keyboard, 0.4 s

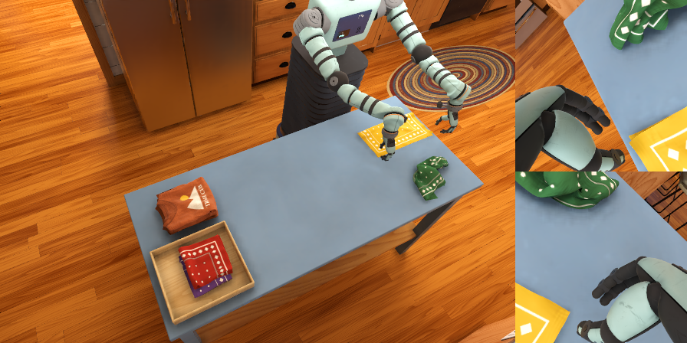R 595 1196 941, -9 93 37, 21 38 -90, 30, tips 12 18 104, 17 61 105, 4 61 105. L 902 1197 1095, -24 93 29, -58 -38 72, 30, tips 12 -18 104, 18 -60 105, 4 -61 105. Base. Camera 2098, 2 82 57, 100 -3 0

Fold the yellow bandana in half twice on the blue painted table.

R> a14 r15 w5 k4 q4 l2 z3 L> d3 r13 w8 k4 e4 l2 z5
